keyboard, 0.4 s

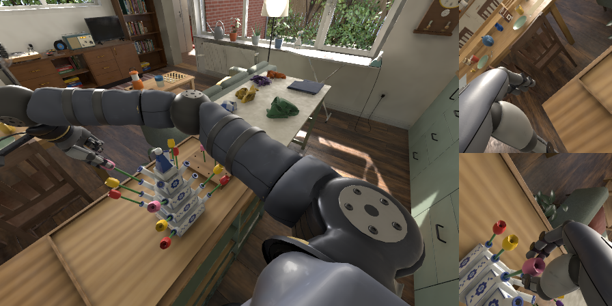R -356 369 347, 56 82 8, -73 45 51, 20, tips 15 28 125, 24 63 125, 6 63 126, -10 42 56, -22 42 51. L -553 249 42, 0 100 0, 72 0 -70, 96, tips 15 12 123, 21 -106 124, 4 -106 125, -13 -107 122, -28 -104 102. Base. Head -46 43. Camera 703, 0 68 73, 100 0 0

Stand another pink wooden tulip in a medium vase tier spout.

R> d5 f8 w1 x15
